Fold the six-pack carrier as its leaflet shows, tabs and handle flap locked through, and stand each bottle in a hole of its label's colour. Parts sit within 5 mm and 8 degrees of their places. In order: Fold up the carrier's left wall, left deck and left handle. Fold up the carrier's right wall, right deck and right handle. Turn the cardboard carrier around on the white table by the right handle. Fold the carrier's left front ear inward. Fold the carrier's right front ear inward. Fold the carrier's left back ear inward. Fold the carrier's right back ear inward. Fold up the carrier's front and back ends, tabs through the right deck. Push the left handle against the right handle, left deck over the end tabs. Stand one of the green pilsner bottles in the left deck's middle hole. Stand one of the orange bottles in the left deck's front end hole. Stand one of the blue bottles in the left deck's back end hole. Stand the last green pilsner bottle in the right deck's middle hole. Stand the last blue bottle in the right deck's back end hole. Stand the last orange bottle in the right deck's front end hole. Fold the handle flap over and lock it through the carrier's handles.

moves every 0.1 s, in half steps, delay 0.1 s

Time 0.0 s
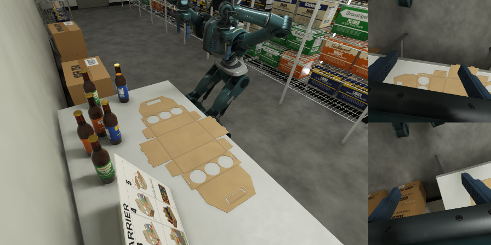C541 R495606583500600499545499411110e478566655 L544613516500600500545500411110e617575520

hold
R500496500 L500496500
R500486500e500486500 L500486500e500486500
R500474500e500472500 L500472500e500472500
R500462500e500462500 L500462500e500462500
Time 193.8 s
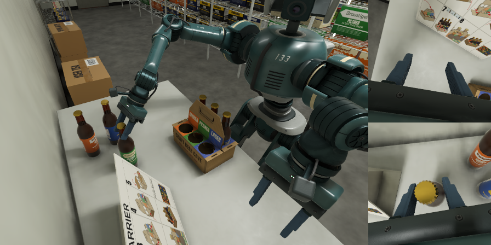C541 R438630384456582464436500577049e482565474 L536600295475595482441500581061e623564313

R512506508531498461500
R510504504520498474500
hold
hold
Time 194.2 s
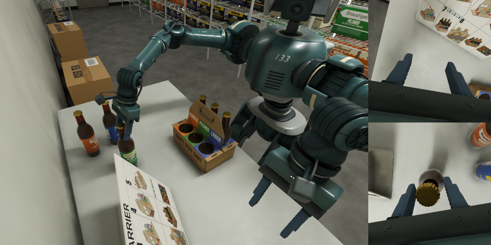C541 R440632385477595480436501577050e484569463 L536600295475595482441500581061e623564313

hold
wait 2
R497500499500500500492
R492500497500500500470
hold
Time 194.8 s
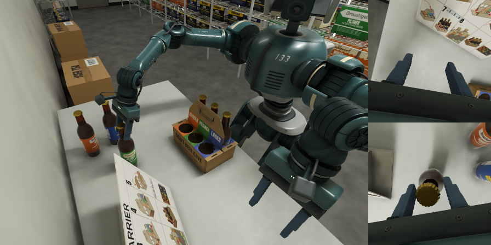C541 R440632385477595480436500577049e485569463 L536600295475595482441500581061e623564313

hold
hold
hold
hold
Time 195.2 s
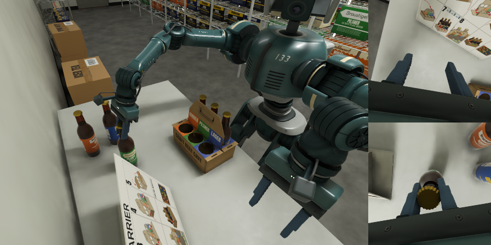C541 R439632384477595480436500577029e485569462 L536600295475595482441500581061e623564313

R500496500
R500472500
R500440500
R499412498
R502400499
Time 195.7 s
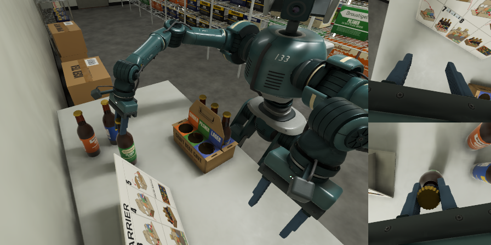C541 R439624384477595481436500577029e485567462 L536600295475595482441500581061e623564313

R500398500
R500406500
R500442500
hold
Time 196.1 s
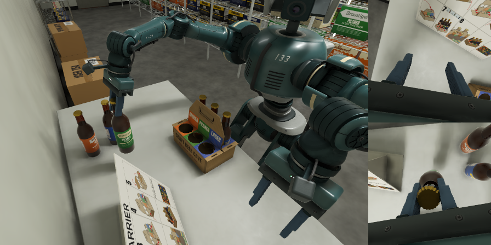C541 R439603384477595480436500577029e488558461 L536600295475595482441500581061e623564313

R500498500
hold
R508496503
R542496512497498499500
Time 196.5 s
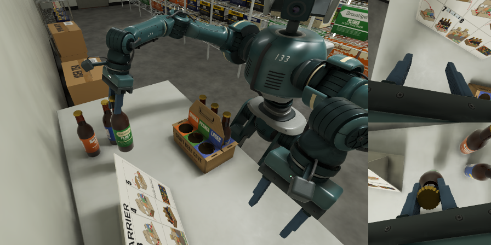C541 R439603384477595480436500577029e488557460 L536600295475595482441500581061e623564313

R576494526495496498500
R593492534495496498500
R597494533497496497500
R598496530496494495500
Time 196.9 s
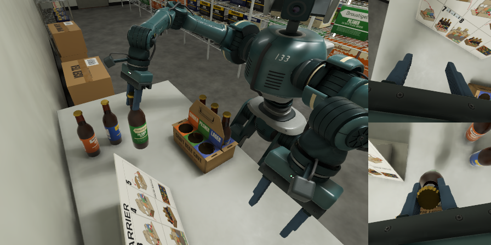C541 R455603390478595476434503575029e487553473 L536600296475595482441500581061e623564313

R594496532496494495500e504480550
R594494532496496495500e508478544
R596494531496496495500e508482540
R595494529496496495500e507486536
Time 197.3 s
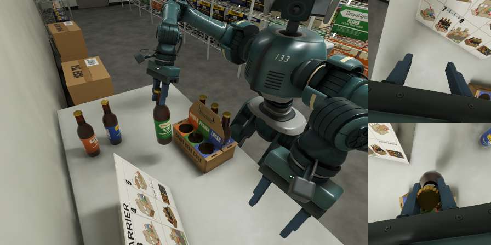C541 R476603396482594472431508572029e487549485 L536600295475595482441500581061e623564313

R591496531496496495500e508486534
R586500533494496496500e507492536
R576504535491496495500e504500540
R561510537490498491500e502508547
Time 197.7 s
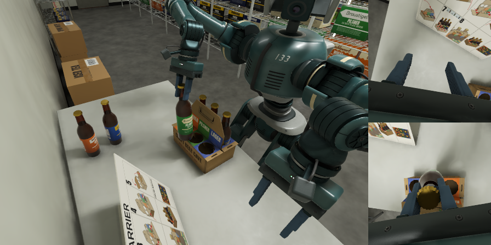C541 R495603403485593467429513569029e489546493 L536600295475595482441500581061e623564313

R545512535490500491500e502512545
R525508522493500494500e501510528
Re500504511
hold
